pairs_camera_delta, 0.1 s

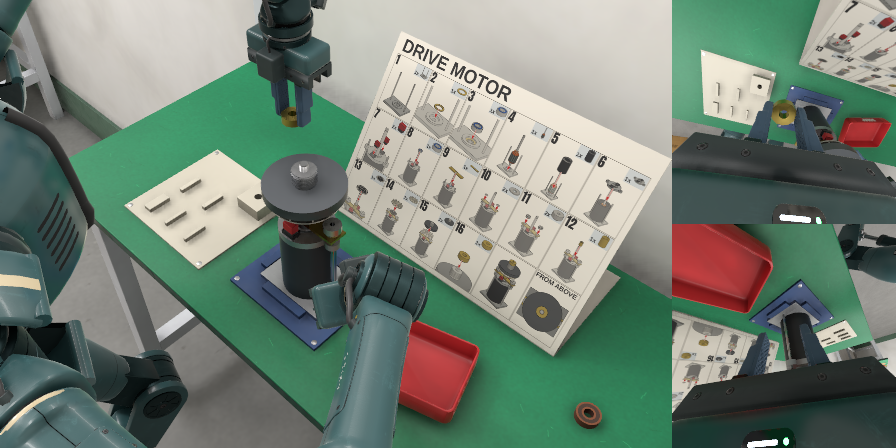R 15 97 832, -16 16 97, -96 20 -19, 44. L -61 -161 947, 1 68 73, 76 46 -45, 31. Base. Camera 1587, 0 -69 -73

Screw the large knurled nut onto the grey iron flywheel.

R: position x=+0 y=+0 z=+0 | L: position x=+7 y=+18 z=-58 rotation rx=-0.4 ry=-8.1 rz=-8.5 grip=-30
